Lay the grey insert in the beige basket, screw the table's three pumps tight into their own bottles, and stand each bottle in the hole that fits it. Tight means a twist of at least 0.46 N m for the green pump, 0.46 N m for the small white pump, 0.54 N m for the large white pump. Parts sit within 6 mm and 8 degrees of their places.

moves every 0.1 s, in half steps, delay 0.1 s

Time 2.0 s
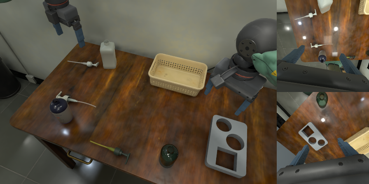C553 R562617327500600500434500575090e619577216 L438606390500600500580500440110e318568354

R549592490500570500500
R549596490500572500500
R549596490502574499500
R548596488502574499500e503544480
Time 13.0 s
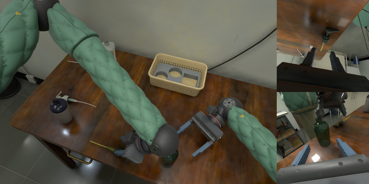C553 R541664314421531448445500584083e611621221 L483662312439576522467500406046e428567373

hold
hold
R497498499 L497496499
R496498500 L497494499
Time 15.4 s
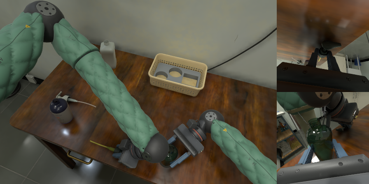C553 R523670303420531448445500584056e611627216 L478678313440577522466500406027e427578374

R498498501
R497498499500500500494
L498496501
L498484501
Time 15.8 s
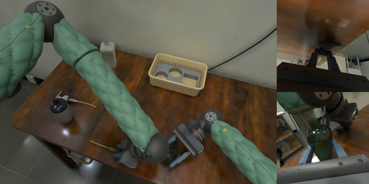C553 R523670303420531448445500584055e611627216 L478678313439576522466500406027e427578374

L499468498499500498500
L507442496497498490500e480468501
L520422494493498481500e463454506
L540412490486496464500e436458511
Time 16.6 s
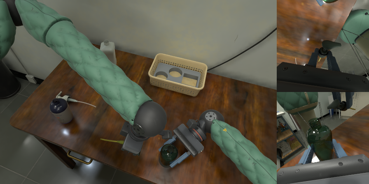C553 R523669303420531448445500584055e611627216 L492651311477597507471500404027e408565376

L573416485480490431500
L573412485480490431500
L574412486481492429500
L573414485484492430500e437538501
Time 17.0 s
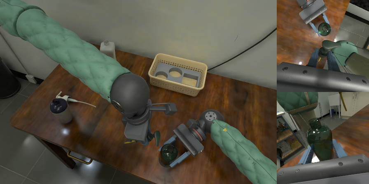C553 R523670303420531448445500584055e611627216 L508633308526596494477500403027e389567377

L573416485484492430500e448542500
L570424484486492433500
L565442486487494439500
R502496499 L542476489492496459500
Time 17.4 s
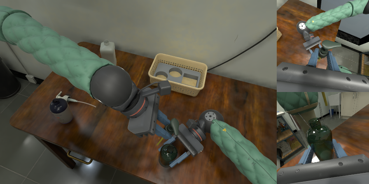C553 R523670303420531448445500584055e611627216 L523617306569571488483500401027e378574377

L515510494497498481500
L504514495
hold
L500500496
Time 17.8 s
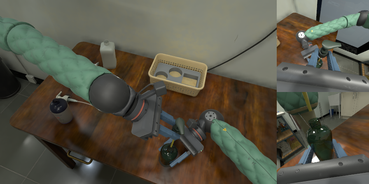C553 R523670304420531448445500584055e611627216 L526617305578561487484500401027e376584377

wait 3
L501498497
R501498497
L501498497
hold
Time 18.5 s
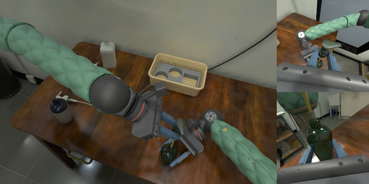C553 R523670304420531448445500584055e611627216 L527617305578561487484500401027e376584377

hold
L501510497500500500492
L503526496
L504548498
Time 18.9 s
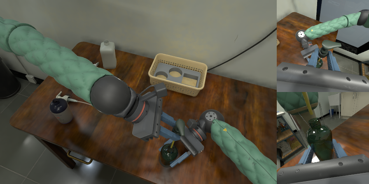C553 R523670303420531448445500584055e611627216 L527619305578561487484500401027e377584377

L502566499e504542498
L499574498
L497572495
L497558495
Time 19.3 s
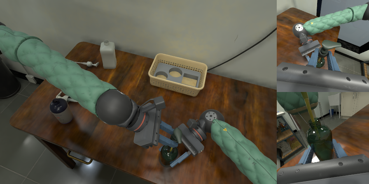C553 R524670304420531448445500584055e611627216 L527634305578561487484500401027e377593376

L498536496
L498516496
hold
hold
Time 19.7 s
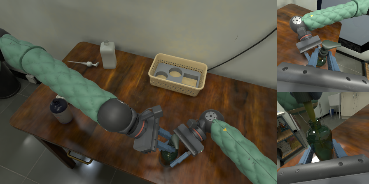C553 R523670303420531448445500584055e611627216 L527641305578561487484500401027e376600376

hold
L501502497501500502500
L499508498
L499516498
L499524498
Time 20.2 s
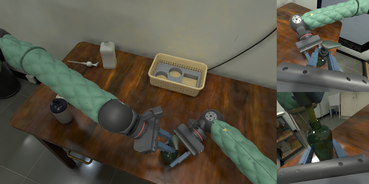C553 R524670303420531448445500584055e611627216 L527642305578562487484500401027e377600376

L499526498e505512497
L499520498
L499514498
L500510496
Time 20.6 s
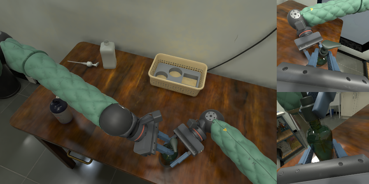C553 R523670304420531448445500584056e611627216 L527648305578562487484500401027e376603375

L500506496
hold
R501496497500500500504 L499498498
hold
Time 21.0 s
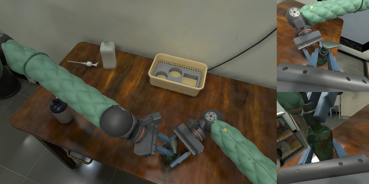C553 R524670303420531448445500584057e611627216 L527649305578562487484500401027e377604375

hold
R499498498
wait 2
L499500498502500499490
L499504498502500499540
L501502497500500500540
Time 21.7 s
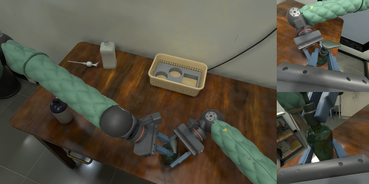C553 R524670303420531448445500584057e611627216 L527649305578562488484501401027e376604375

L501500497500500500540
L499498498500500500540
L498498496500500500522
hold
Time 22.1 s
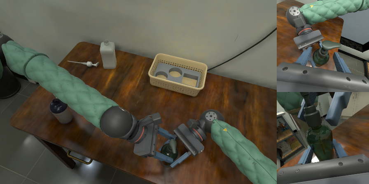C553 R524670303420531448445500584057e611627216 L527650305578562487484500401076e376605375

L501498497502498504500
L499498498503492514500
L499498498504484529500
L501498497503470550500
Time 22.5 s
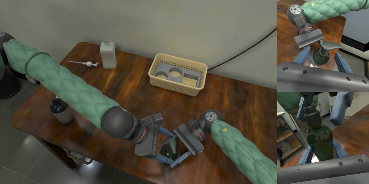C553 R524670303420531448445500584057e611627216 L527650305574567491488500401076e378604375

L501498497501456563500e640430509
L500496496496444565500
L496496497490436564500
L496498497482428557500e610478486
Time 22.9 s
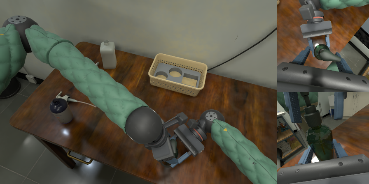C553 R524670303420530448445500584057e611627216 L527650305538592508522499403076e403591377

L496496497478422548500
L495496498477414534500e553510488
L495498498481408524500
L497496499488402511500e513520495
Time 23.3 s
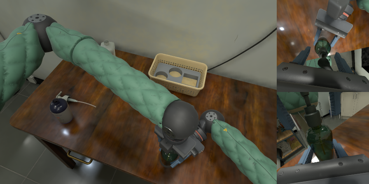C553 R524670303420530448445500584057e611626216 L526650305504600504574500432076e421589375

L499498498493396504500
L499498498498398501500e500512500
L497498499500400500500
L499496498502424499500
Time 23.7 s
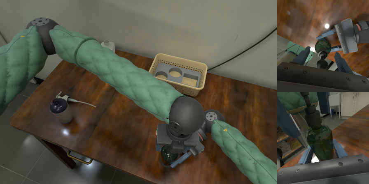C553 R524670303420531448445500584057e611627216 L526650305499600500600501501076e422591375

L497498499499446498460
L497498499499474498460
L497498499500492500460
hold
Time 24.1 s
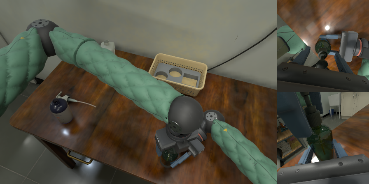C553 R524670303420531448445500584057e611627216 L526650305500600499594500534066e422593375

L499498498500500500460
L499498498500502500464
hold
hold
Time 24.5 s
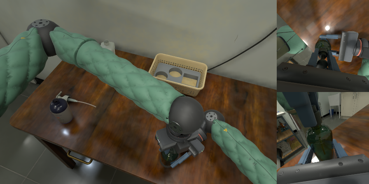C553 R524670303420531448445500584057e611627216 L526650305500600499594501534027e422593375

L497498499500504500500
L497498499500530500500
L497498499500562500500e502498499
L497498499500588500500
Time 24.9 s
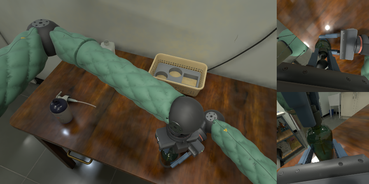C553 R524670303420531448445500584057e611627216 L526650305499600500598501519027e422593375

L499498498499604498500e502494499
L499498498499608498500
L499498498500608500500
L497498499498610501500e501496502
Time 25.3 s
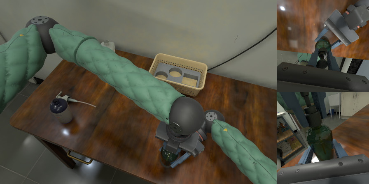C553 R524670303420530448445501584057e611626216 L526650305499600501585501447027e423590375

Re497510506 L497498499497612499500
L497498499497612499500
L498498496498612501500
L498500496498612501500
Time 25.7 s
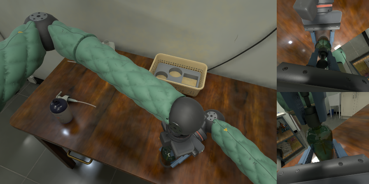C553 R524670303420530448445501584057e611626216 L526650305500600501519501402027e423587375

L499496498498612501500e500502500
L497496499496610502500
L496498497498612501500e498496501
R497498499 L496498497498610501500
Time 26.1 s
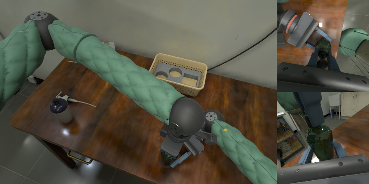C553 R524670303420530448445501584057e611626216 L527650305500600501441501419027e423586375

L496496497498610501500
L497498499498612501500e498498501
Re497500508 L497498499498610501500
L497496499499610503500
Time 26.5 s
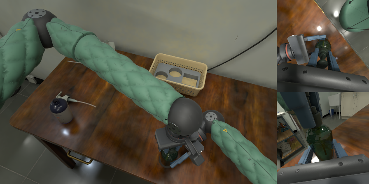C553 R523670303420530448445500584057e611627216 L526651305501600501401501488027e423584375

R500498500502500499500 L497498499501610502500
L496500497501612502500
L497496499501610502500
L497498499501608502500e504494500
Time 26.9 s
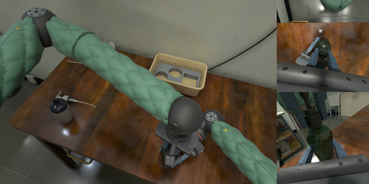C553 R524670303420531448446500584057e611626216 L526651305501600500423501564027e422583375

L497498499501610502500
L497496499503610501500
L497496499503608501500
L497496499503598501500e503498501
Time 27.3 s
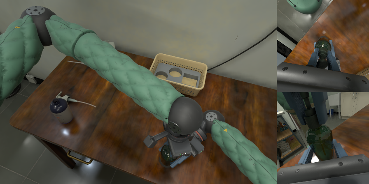C553 R524670303420531448446499584057e611626216 L526651305501600499493501600027e423582375

L497498499500578500500
L497496499500546500500
L497498499503518501500
L497496499
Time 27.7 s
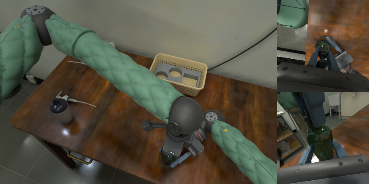C553 R524670303420531448445500584057e611626216 L526651305500600499539501592027e423582375

hold
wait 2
L496496500
L494494501
hold
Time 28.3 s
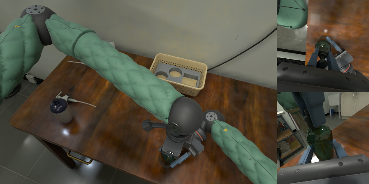C553 R524670303420531448445500584057e611626216 L526651305500600499540500592027e423582375

hold
hold
L498496501501498502540
L496496502501498502540
L496496500501500502540
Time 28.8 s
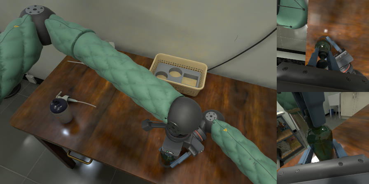C553 R524670303420531448445500584057e611626216 L526651305501600499540501592033e422582375

L497498499500500500521
L499498498
hold
L499496498502484499500
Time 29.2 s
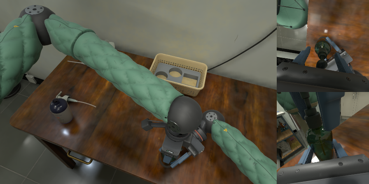C553 R524670303420531448445500584057e611626216 L526651305500600499539501592076e422582375

L497496499502456499500e504500498
L497498499500428500500
L497498499500408500500
L497498499500396500500e503512501
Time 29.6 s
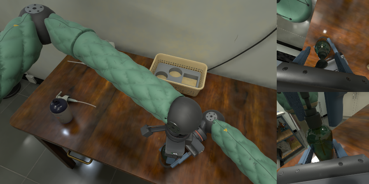C553 R524670303420531448445500584057e611626216 L526650305501600500511500599076e422581375

L499498498500392500500
L499498498500392500500
L499496498500394500500e503508501
L497498499500392500500
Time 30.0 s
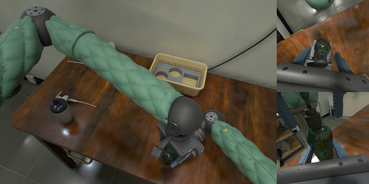C553 R524670303420531448445500584057e611626216 L526650305500600500438500579076e422583375

L497498499500392500500
L497496499500394500500
L497498499500392500500e504512498
L497498499500392500500
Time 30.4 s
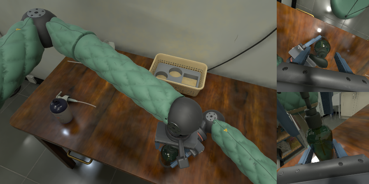C553 R524670303420531448445500584057e611627216 L526650305500600500401500512076e422584375

L499496498500392500500
L497498499500396500500e500512500
L498498501500396500500
L497498499500394500500
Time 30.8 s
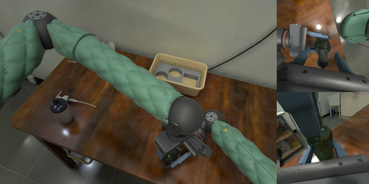C553 R524670303420531448445500584057e611626216 L526650305500600500422500437076e422586375

L499498498500392500500e504514498
L499498498500394500500
L497496499500394500500
L497496499500394500500e498510501
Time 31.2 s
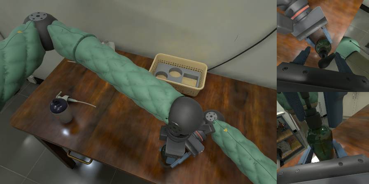C553 R524670303420531448445500584057e611626216 L526651305500600500490500401076e422587375

L497496499502394499500
L499496498500392500500
L499496498500392500500
L497498499500394500500
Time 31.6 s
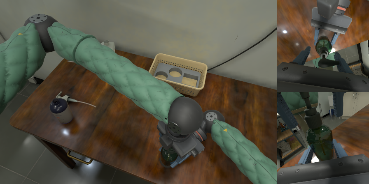C553 R524670303420531448445500584057e611627216 L526650305500600500563500423076e422589375

L497498499500394500500e501516497
L497498499500394500500
L499498498500394500500e500510500
L496500497500402500500
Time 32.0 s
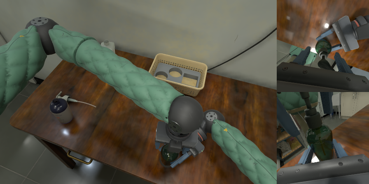C553 R524669303420531448445500584057e611626216 L526650305499600500600500491076e422591375

L499496498502414499500
L500496500502438499500
L497498499500472500500
hold
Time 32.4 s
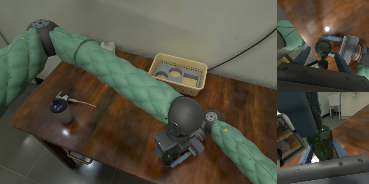C553 R524670303420531448445500584057e611627216 L526650305500600500587500550076e422593375

hold
L499498498500500500460
L499498498500500500460
L499498498500500500460
L497498499499500498460
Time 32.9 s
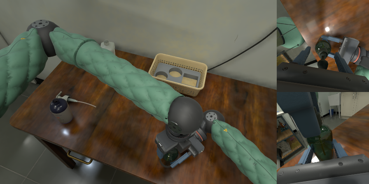C553 R524670303420531448445500584057e611627216 L526650305500600500585501553072e422593375

L497498499499500498460
L497496499500500500464
hold
hold
